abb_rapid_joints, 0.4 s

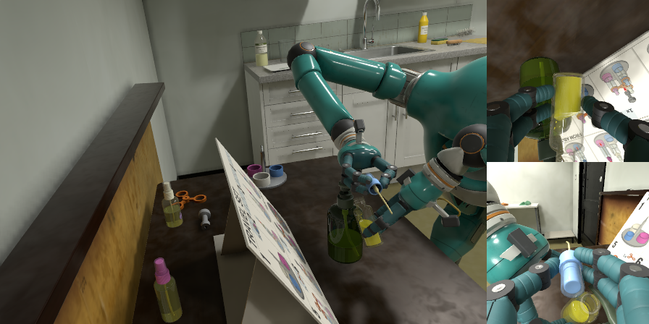R joints -38 142 59 130 -43 -35 -128, 501 1 195, 55 83 -9, 83 -55 4, 14, tips 0 -15 144, 12 14 145, -12 17 146. L joints 100 63 -56 127 -116 66 108, 515 15 106, 44 -50 -75, 89 38 26, 28, tips 0 23 144, 12 -22 146, -12 -22 146. Torso joints 316. Base. Camera 1008 403 527, -45 -80 -39, -84 53 -11
T_ROB_R: MoveAbsJ [-37.9,142.3,58.7,130.0,-43.1,-34.8,-127.5], vmax, fine, tool0;
T_ROB_R: g_MoveTo 13.6;
T_ROB_R: Set_thumb [0.0,-15.2,144.1];
T_ROB_R: Set_index [11.5,14.4,145.1];
T_ROB_R: Set_middle [-11.5,16.7,146.5];
T_ROB_L: MoveAbsJ [99.9,62.9,-56.1,126.7,-115.6,65.8,107.7], vmax, fine, tool0;
T_ROB_L: g_MoveTo 27.8;
T_ROB_L: Set_thumb [0.0,23.0,144.5];
T_ROB_L: Set_index [11.5,-21.6,146.0];
T_ROB_L: Set_middle [-11.5,-22.3,146.2];
Set_torso [315.9];
Set_base [0.0,0.0,0.0];

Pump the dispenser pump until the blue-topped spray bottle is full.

T_ROB_R: MoveAbsJ [-38.0,142.3,58.6,129.9,-43.6,-34.8,-126.3], vmax, fine, tool0;
T_ROB_R: g_MoveTo 0.0;
T_ROB_R: Set_thumb [0.0,10.0,131.0];
T_ROB_R: Set_index [11.5,-6.6,135.0];
T_ROB_R: Set_middle [-11.5,-5.3,136.4];
T_ROB_L: g_MoveTo 13.1;
T_ROB_L: Set_thumb [0.0,-8.3,128.9];
T_ROB_L: Set_index [11.5,2.9,135.8];
T_ROB_L: Set_middle [-11.5,4.1,135.9];
